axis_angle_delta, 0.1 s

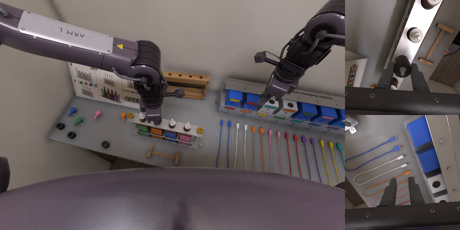R 429 -335 227, 0 0 -100, 84 -55 0, 22. L 394 56 157, 1 0 -100, -100 -6 -1, 31. Base. Camera 120 -3 680, 48 -1 -88, -1 -100 0

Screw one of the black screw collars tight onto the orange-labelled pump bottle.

right position: 0.1 0.0 0.0; rotation: -0.96 0.25 0.08 0.1
left position: 0.0 0.0 -0.6; rotation: 0.00 0.03 -1.00 25.1; gripper: 2.2
base: 0.0 0.0 0.0
